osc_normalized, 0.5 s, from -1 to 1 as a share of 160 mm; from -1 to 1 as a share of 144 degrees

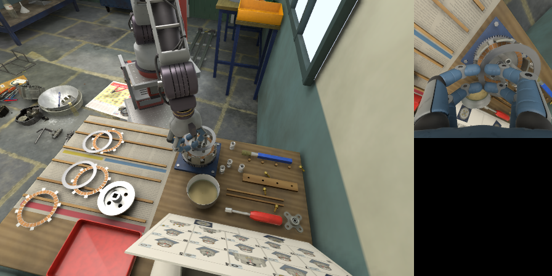R 847 -35 104, 1 7 -100, -13 99 7, 6, tips 19 -11 130, 18 10 130, -18 10 131, -18 -10 131. Camera 1223 -175 626, -56 31 -77, 43 90 5

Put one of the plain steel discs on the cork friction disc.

[0.006, -0.008, -0.096, -0.002, 0.002, -0.002, 1.00, 0.000, 0.000, 0.000, 0.000, 0.000, 0.000, 0.000, 0.000, 0.000, 0.000, 0.000, 0.000]
